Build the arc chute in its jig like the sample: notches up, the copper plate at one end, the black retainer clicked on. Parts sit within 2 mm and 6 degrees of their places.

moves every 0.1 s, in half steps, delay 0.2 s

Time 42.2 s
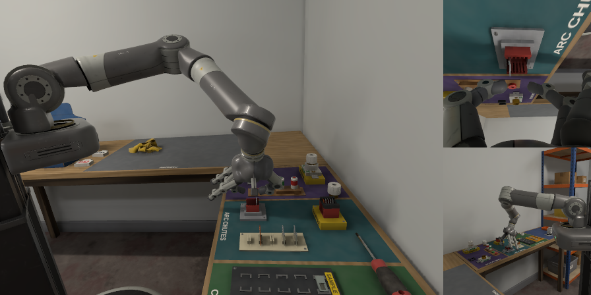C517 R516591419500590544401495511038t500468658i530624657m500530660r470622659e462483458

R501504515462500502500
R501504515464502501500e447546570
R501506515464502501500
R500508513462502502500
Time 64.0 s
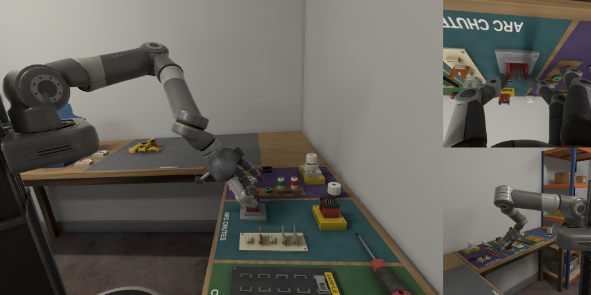C517 R515589408556582498508497600038t500468676i530594676m500530678r470595677e438483487

R507458480501500502500i500516489r500516489
R521464450501500506500i500513490r500511492e537476459
R534482420500500513500i500509492r500507495e562490439
R540496403501502518500t500499500i500504496e574502423
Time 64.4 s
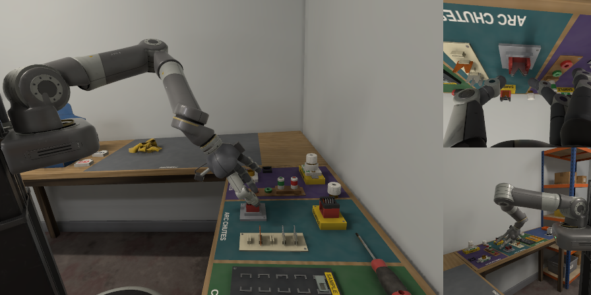C517 R515584406556583498508496600046t500465676i530615665m500534678r470618663e439479485

R541500400500502516500i500503498r500501499e571508418
R537508405501502515500e566514416
R535516413500502513500r500502498e557524421
R523530442e538528448
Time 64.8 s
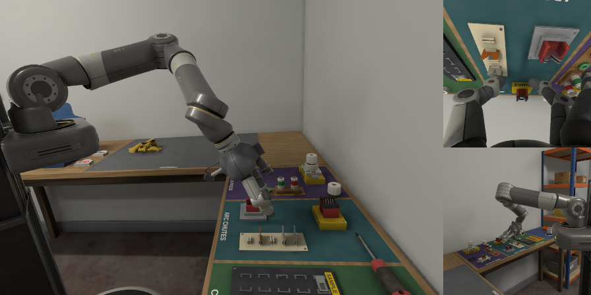C517 R523582387547588498509497600048t500464676i530624657m500535678r470623659e453478469

R510542476499500503500e521532475
R501534497e510528493
R498520501r500503497
R501508502
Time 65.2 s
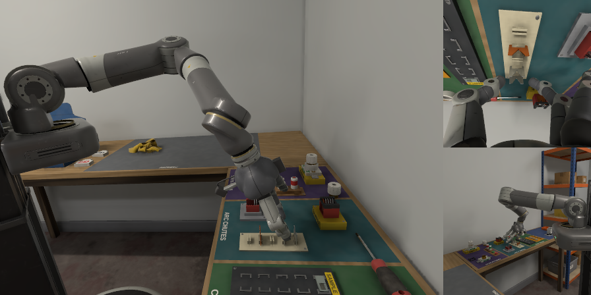C517 R528588374540592499510497599048t500463676i530625657m500535678r470623659e463484457

R501504502
hold
hold
hold
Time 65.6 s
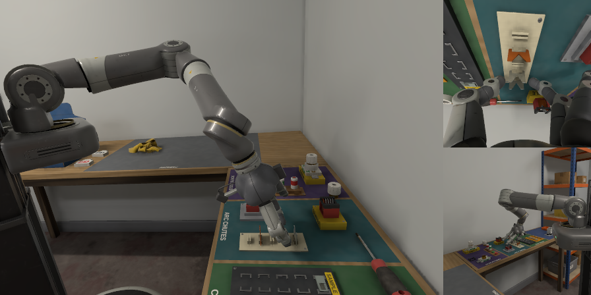C517 R528591374540591498510498599048t500463676i530625657m500535678r470622659e463486457

Rt500505500m500494500r500502498
hold
Rt500505500m500494500
Rt500505500m500494500r500503497
Rt500505500m500494500
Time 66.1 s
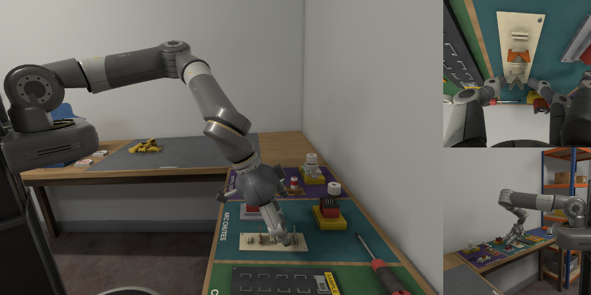C517 R528592374540591498510498599041t500466676i530625657m500531678r470622660e463487457

Rt500505500m500494500
Rt500501500m500497499
Rt500504499i500498502m500492497r500502498
Rt500507498i500494505m500488496r500497502
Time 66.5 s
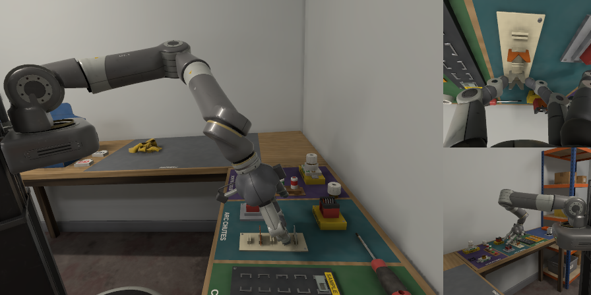C517 R528591374540591498510498599033t500470676i530625657m500526679r470621660e463487457

Ri500492507m500488496r500494505
R500486500t500509497i500492506m500487496r500493505
R500460500i500492506r500495503
R492440515i500492506r500496503
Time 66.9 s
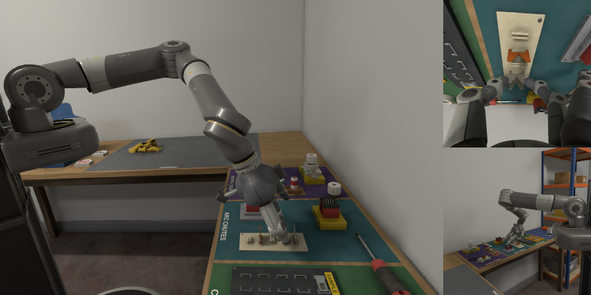C517 R528591374540591498510498599031t500470676i530618662m500525678r470614666e463487457

R480438543t500508498i500492505r500493504e466456541
R470454571i500492505r500493504e450466564
R464480588r500496502e442476573
R460496594i500494503r500495502e436484576
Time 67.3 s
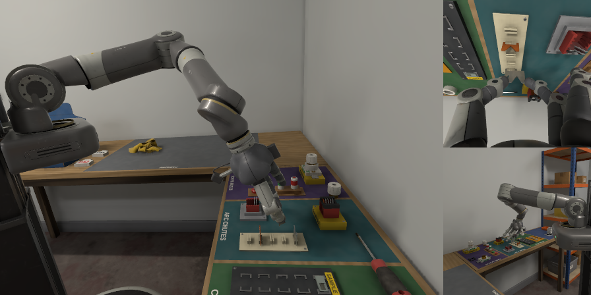C517 R526579380541591498510497599031t500471676i530608670m500525678r470607671e459479462

R461500596r500495503e431486574
R465506585i500495503r500494503e438490561
R472512565i500495502r500495502e451498545
R484516541
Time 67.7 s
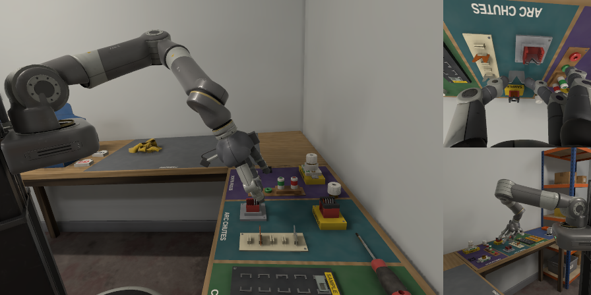C517 R518578398541591498510498599031t500471676i530602673m500525678r470601673e444474478

R492516518501500502500i500497501r500497501
R498512505i500497501
R501508502
R500504500
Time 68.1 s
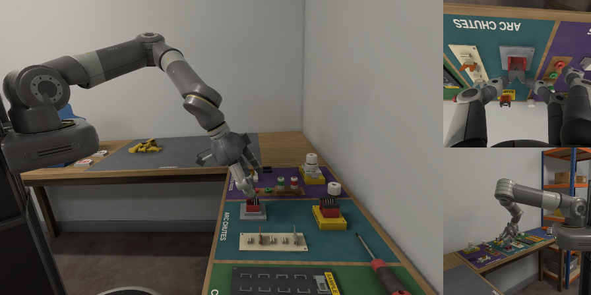C517 R514581409540591498510498599031t500471676i530597675m500525678r470595676e437475485

hold
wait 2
R500502500499500498500
R500506500498500496500
R500508500
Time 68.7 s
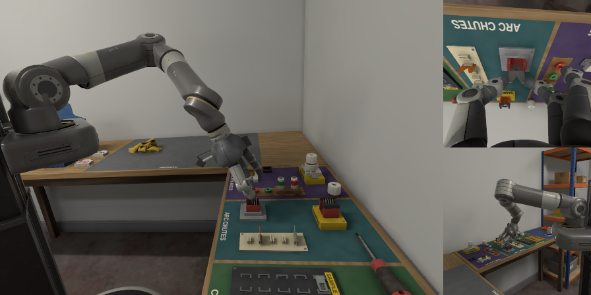C517 R514582409540592498510498599031t500471676i530595676m500525678r470595676e438475485

R500508500
R500508500
R500508500
R500508500
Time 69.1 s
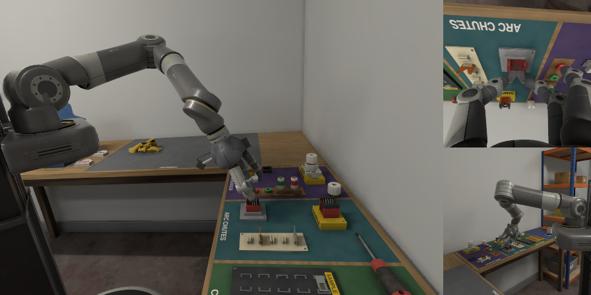C517 R514583409542591497510498599031t500471676i530595676m500525678r470595676e438476485

hold
hold
hold
hold
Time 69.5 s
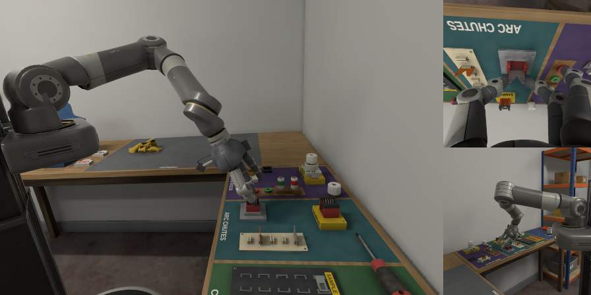C517 R514585409542591497510498599031t500471676i530595676m500525678r470595676e438477485

R500508500
R500514500
R500516500
R499514498t500506498m500491497
R499508498t500502499m500497499
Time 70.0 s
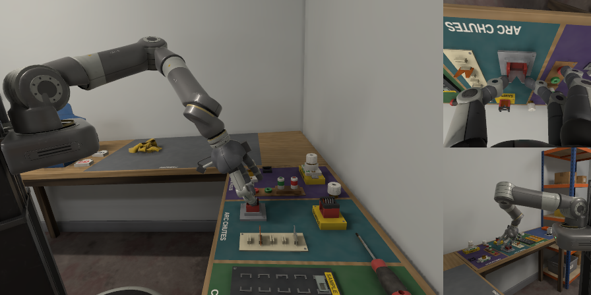C517 R514587409541591497510498599031t500471676i530595676m500525678r470595676e438478485

Rt500499500m500501500
R500500500t500498500m500502500
Rt500497500m500503500
Rt500497500
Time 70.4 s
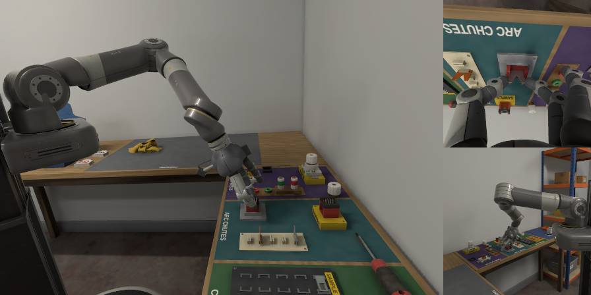C517 R514589408542591497510498599033t500470676i530595676m500526678r470595676e439479485

Ri500502499m500502500r500502499
Rt500499500i500515492m500502500r500515492
R500496500t500497500i500520489m500505500r500520489
R505476493t500496500i500520488m500505500r500520488e499492498
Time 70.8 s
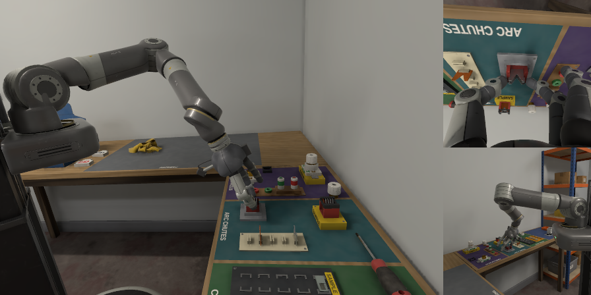C517 R514589408542591497510498599039t500467676i530595676m500529678r470595676e439479485

R513456477t500497500i500516489r500515489e506480490
R531464449i500510492r500510492e535490465
R550486420i500506495e564504438
R558498407502500499500i500502498r500505496e573514426
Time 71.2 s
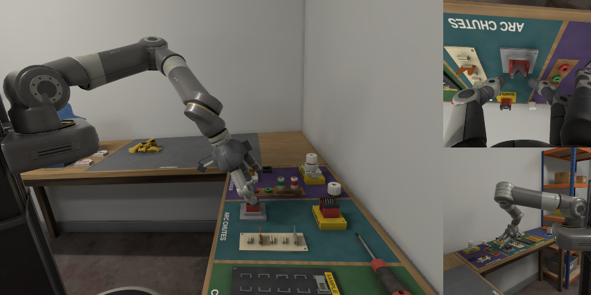C517 R515584406542591497510498599047t500464676i530618663m500534678r470619662e439477484

R557500405i500504496e571516421
R555504409i500503497e564520417
R552512415r500502498e556524419
R537530439i500504496e541534441
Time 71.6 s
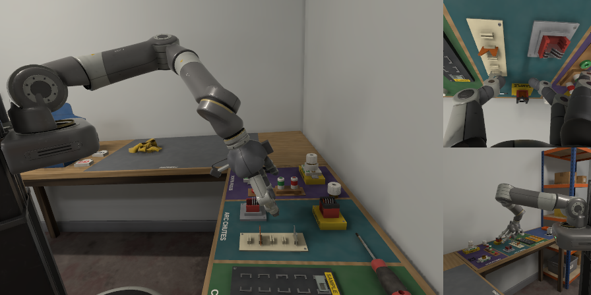C517 R527582387542591498510498599048t500464676i530622659m500535678r470623658e454479469

R519544467
R506538490
R502524499
R500512500
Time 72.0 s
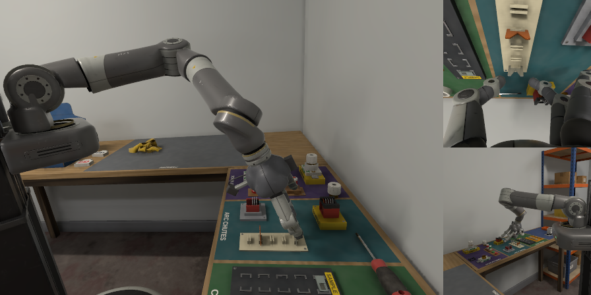C517 R535588373541591498510497599048t500464676i530622659m500535678r470623659e464486455

R498506501
hold
hold
hold
